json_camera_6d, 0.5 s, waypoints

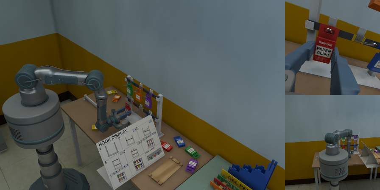R -103 133 1868, 75 -36 55, 66 42 -63, 49. Base. Camera 1240, 1 -84 -55
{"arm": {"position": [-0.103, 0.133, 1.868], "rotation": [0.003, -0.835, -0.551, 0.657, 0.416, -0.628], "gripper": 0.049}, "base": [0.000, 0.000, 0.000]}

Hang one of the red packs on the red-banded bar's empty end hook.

{"arm": {"position": [-0.085, 0.126, 1.884], "rotation": [0.004, -0.835, -0.550, 0.656, 0.417, -0.629], "gripper": 0.045}, "base": [0.000, 0.000, 0.000]}
